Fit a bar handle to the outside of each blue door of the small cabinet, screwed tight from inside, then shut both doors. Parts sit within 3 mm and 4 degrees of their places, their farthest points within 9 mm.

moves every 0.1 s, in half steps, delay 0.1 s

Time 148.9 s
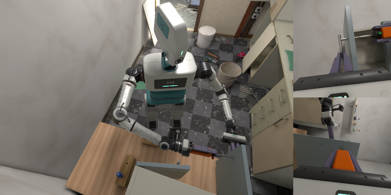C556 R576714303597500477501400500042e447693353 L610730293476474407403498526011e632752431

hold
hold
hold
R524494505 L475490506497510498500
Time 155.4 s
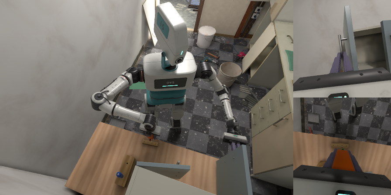C556 R491756343500600502594500467042e421673366 L611730293475475407403500526011e633751431

hold
hold
R513498493498502493500e499496502
R528498484494506485500
R546498473489510479500
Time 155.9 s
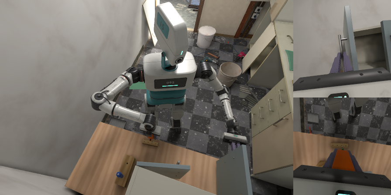C556 R492756342502600501594498466042e421672366 L611730293475475407403500526011e633751431

R564496463485512471500
R579492457479514461500
R587490453477514455500
R589488453477512452500e488530503
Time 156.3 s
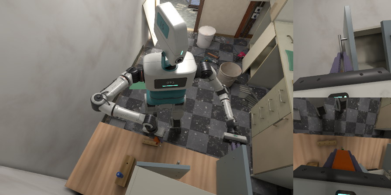C556 R507755333527595486586469459042e419678367 L611730293475475407403500526011e633751431

R590488455475510451500
R590488455476508449500
R588488454476504449500
R588490454478498450500
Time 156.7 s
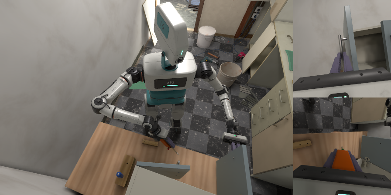C556 R525754324555578470568438461042e418685366 L611730293475475407403500526011e633751431

R588492454478492450500
R587494453478488450500
R583494455479484451500
R576490460481482453500
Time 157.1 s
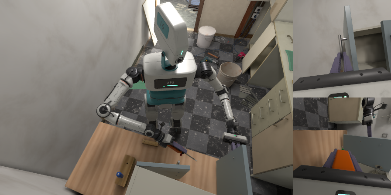C556 R544752314580547464541412476042e422702364 L611730293475475407403500526011e633751431

R568484464480480457500e569522470
R551480473481480463500e564520476
R535478487485482471500e553518483
R520480493489488481500e536514490
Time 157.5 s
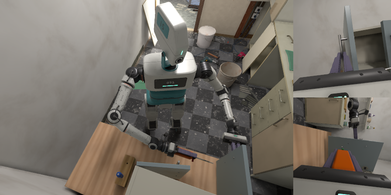C556 R559750306595513473512401493042e436708358 L611730293475475407403500526011e633751431

R512486497493494490500e522508494
R508492499496496492500
R506494499
hold
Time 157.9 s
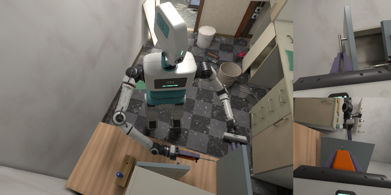C556 R562746305598500479500400500042e442711357 L611730293475475407403500526011e633751431

hold
hold
R508498499
R517498498
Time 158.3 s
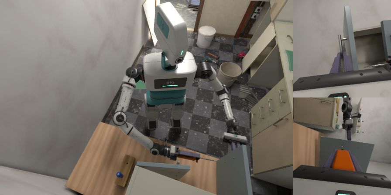C556 R563746305598500480500400500042e442711357 L611730293475475407403500526011e633751431

R521498496
R521498496
R517500498
R514500498
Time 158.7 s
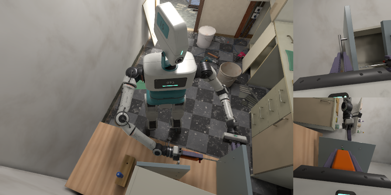C556 R567746304598500480500400500042e447711356 L611730293475475407403500526011e633751431

R511498499
R507498498
R504498498
R503498500
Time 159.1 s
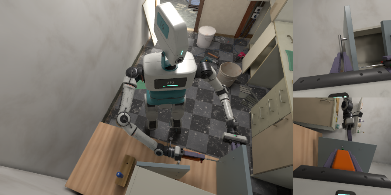C556 R569746304598500480500400500042e448712356 L611730293475475407403500526011e633751431

R506498499
R508498499
R511498499
R512498497
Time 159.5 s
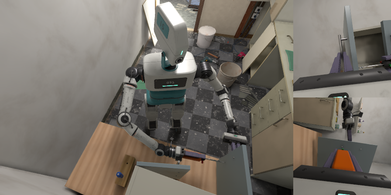C556 R571746304598500480500400500042e449712356 L611730293475475407403500526011e633751431

R514500495
R515500497
R516500499
R512498497
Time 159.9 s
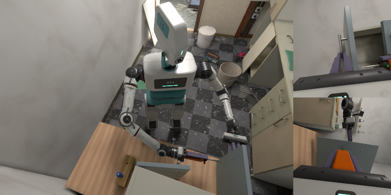C556 R574746303598500480500400500042e453712355 L611730293475475407403500526011e633751431

R508498499
R506498499 L500498503503500500500
hold
L500496500499500502500
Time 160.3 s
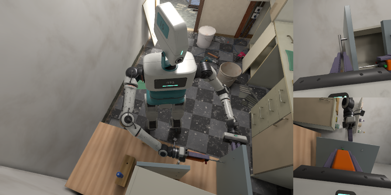C556 R575746302598500480500400500042e454712355 L611730293475476406403500526011e634750431

L500496497496500502500
L500496497496500502500
L500498497
L498500499497498500500
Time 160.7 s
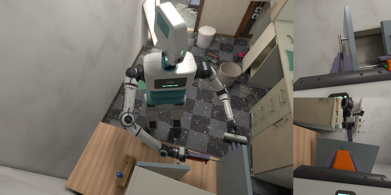C556 R576746302598500480500400500042e454712355 L611730293474474407404500527011e633751431

hold
L500502500502500501500
L500502503503500500500
L502502504
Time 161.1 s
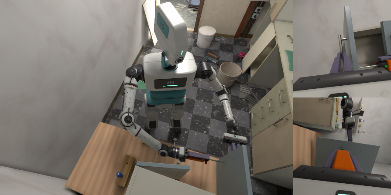C556 R575746302598500480500400500042e454712355 L611730293475474407404500526011e632751431

L502500504503500500500
hold
L499500502
R502498501 L497498500499500502500
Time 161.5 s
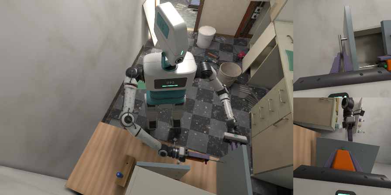C556 R575746302598500480500400500042e454712355 L611730293475475406403500526011e634751431

R506496502 L490498503497502500500
R513494503 L482496504497504500500
R519492505498498499500 L475494506496506502500e507496498
R524492505 L468492508498510503500e508494499
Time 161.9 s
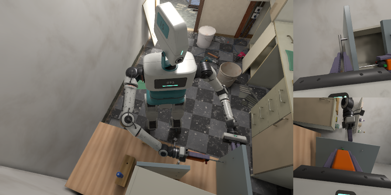C556 R576746302598500479500400500042e455713355 L610730293475474407403502526011e633751431

R528490506500496497500 L461492511
R531488506 L456492511496512505500
R532486507
hold
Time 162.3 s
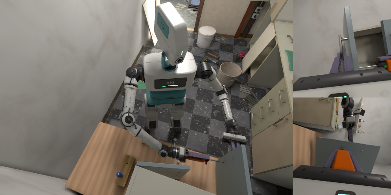C556 R576746302598500480500400500042e455712355 L610730293476474406403501524012e632752431

hold
hold
hold
hold
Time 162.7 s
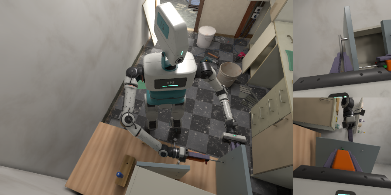C556 R576746302598500480500400500042e455712355 L610730293476474406403501525012e632752431

R534488508
L457490510
hold
hold
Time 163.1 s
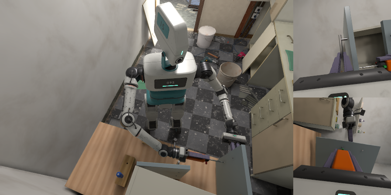C556 R576746302598500480500400500042e455713355 L610730293476474406403501525012e632752431

R535488507
hold
hold
hold
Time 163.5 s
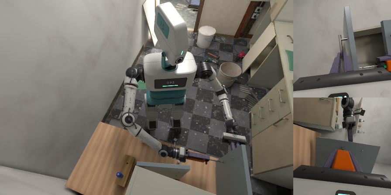C556 R576746302598500480500400500042e455713355 L610730293476474406403500525011e632752431

R537488508
hold
hold
hold
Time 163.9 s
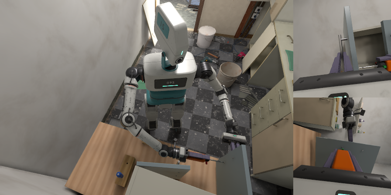C556 R576746302598500480500400501042e455713355 L610730293476474406403500525011e632752431

hold
hold
L457490510
hold
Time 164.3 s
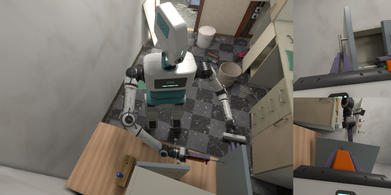C556 R576746302598500480500400501042e455713355 L610730293476474406403500525011e632752431

hold
hold
hold
hold
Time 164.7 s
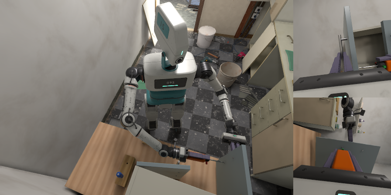C556 R576746302598500480500400500042e455713355 L610730293476474406403500525011e632752431

R537488508
hold
hold
hold
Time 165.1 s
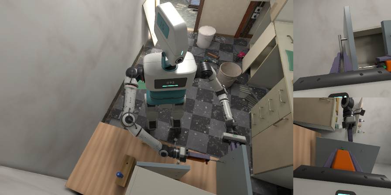C556 R576746302598500480500400501042e455713355 L610730293476474406403500525011e632752431

hold
R537488508
hold
hold
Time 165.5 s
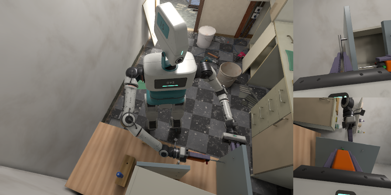C556 R577746302598500480500400501042e456713355 L610730293476474406403499525011e632752431

hold
hold
hold
hold
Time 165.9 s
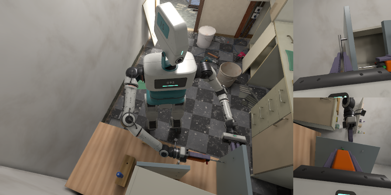C556 R577746302598500480500400502042e456713355 L610730293477474406403499524011e632752431

R534488508
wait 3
R525490507504498498500 L470492507497512500500
R516492505 L482494504498510499500
R508496503504500498500 L492498501500506500500
R498498503 L501500498500502500500
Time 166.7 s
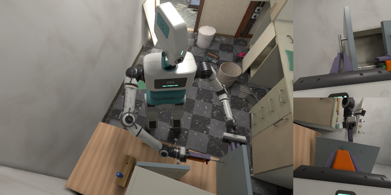C556 R577746302598500479500400501042e455713355 L610730293475474407403500526011e633751431

R484492505503500500500 L503500500
R472482506
R479454504
R492424501
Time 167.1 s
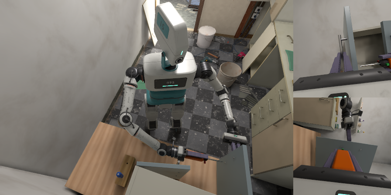C556 R573741303598500479500400500042e450710355 L611730293475474407403500526011e633751431

R497406500
R497404500
R497414500
R499428502
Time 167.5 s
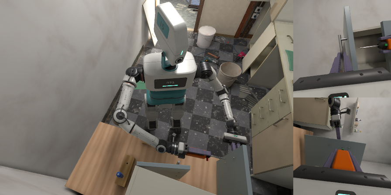C556 R572721303598500479500400500042e445697354 L611730293475474407403500526011e633751431

R499450502
R500472500
R500488500
hold
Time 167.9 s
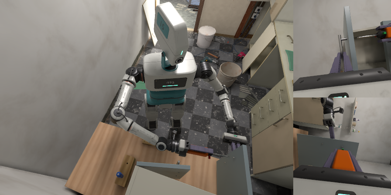C556 R572714303598500479500400500042e444693354 L611730293475474407403500526011e633751431

hold
hold
R508500499
R515500497
R518500496
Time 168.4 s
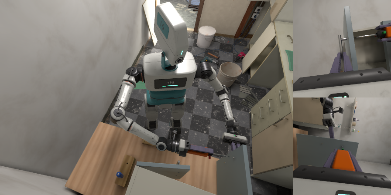C556 R573714303598500479500400500042e445693353 L611730293475474407403500526011e633751431

R512500497
R510500497
R507498498
hold
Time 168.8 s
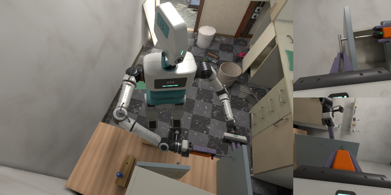C556 R576714302598500479500400500042e448693353 L611730293475474407403500526011e633751431

R503498500
R506498499 L497498500
R509498502500498500500 L492498501500502500500
R513498503 L485496503500504500500
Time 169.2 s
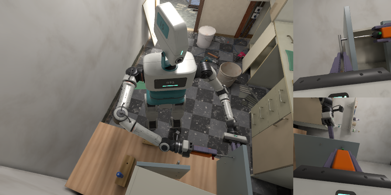C556 R576714302598500479500400500042e448693353 L611730293475474407404500526011e633751431

R519496505 L475494506498506499500
R524494505 L467492507497508500500
R527494508 L460490510
R528494509501496498500 L457490510496512499500
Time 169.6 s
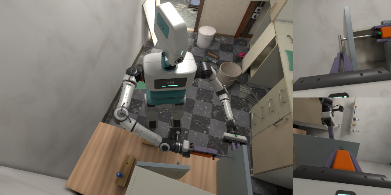C556 R577714302598500479500400500042e448693353 L611730293476475406403499525011e632752431

R531494509 L454488510
hold
L454488510494516501500
hold
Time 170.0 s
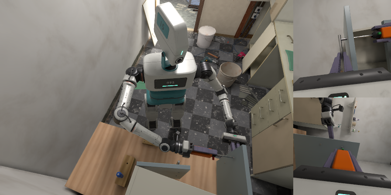C556 R576714302598500479500400500042e449693353 L610730293477475406403499524011e632752431

hold
hold
hold
hold
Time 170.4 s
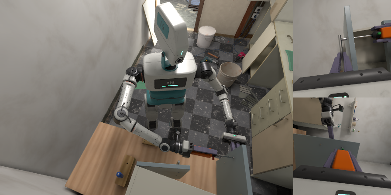C556 R577714302598500479500400500042e449693353 L610730293476475406403499525011e632752431

hold
hold
R533494510
hold
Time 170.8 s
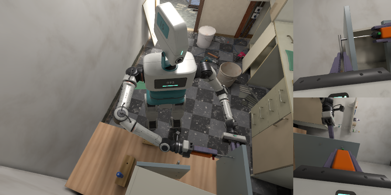C556 R577714302598500479500400502042e449693353 L610730293476475406403499525011e632752431

hold
R522494507504498498500 L470492507496512499509
R514496505 L483494502497508500500
R505498504 L494498501498504499500
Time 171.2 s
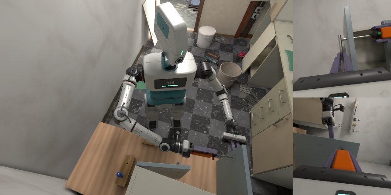C556 R576714302598500479500400502042e448693353 L610730293476475406403499525011e632751431

R494500505503498500500 L504500498
R475500509 L506500499500502500500
R459502511503500502500
R441512508511508506500
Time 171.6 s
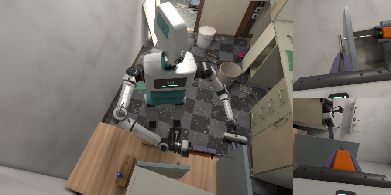C556 R574714303598500480500400500042e446693353 L610730293474474407404500527012e633751431

R427526507520516510500
R413540509528522516500
R403546511534528521500
R395544518539530525500
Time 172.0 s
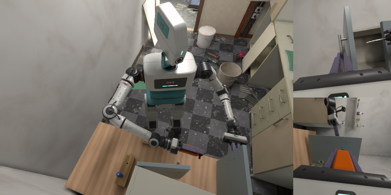C556 R555721304593514467508402482042e425694362 L611730293474474407404500527012e633751431

R392540523539530525500 L499500502
R389534523538530526500e434466550 L482500507501502498500
R389530520538530526500e446446547 L457500513501508498500e499498504
R385528515541530526500e456444544 L428500518500514500500e500502503
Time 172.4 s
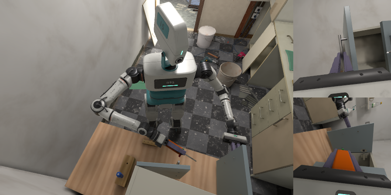C556 R534729308581539455517412455042e412692371 L609730293474475407404500527012e633750431

R382528513541530526500e464454543 L409500516500516500500e500504497
R386524508539530525500e471460538 L400500509500518500500
R389522503539530525500 L399500500500520500500
R394522497538530526500 L400500489500520500500
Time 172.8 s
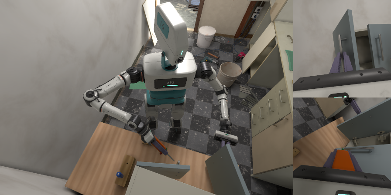C556 R505736312558568455518436425042e403681382 L588730297462474411408499540012e632752429

R398520492536530525500 L403500478500518500500
R398518485536530522500 L407500467501518498500
R399518480536532522500 L412500457501518498500
R399520478537534524500e523478477 L419500448500518500500
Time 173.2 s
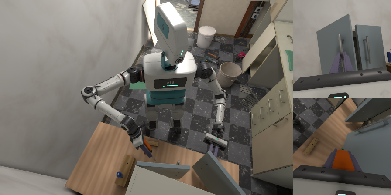C556 R485740311538586465510459409042e402679383 L569730293451474417414499551012e629753419

R401520474536534525500e532476469 L427500441500518500500
R404518474535534524500e534484466 L439500435501514498500
R410518476530534523500e537488465 L452500435501510498500
R423516482525530519500 L470500444500506500500
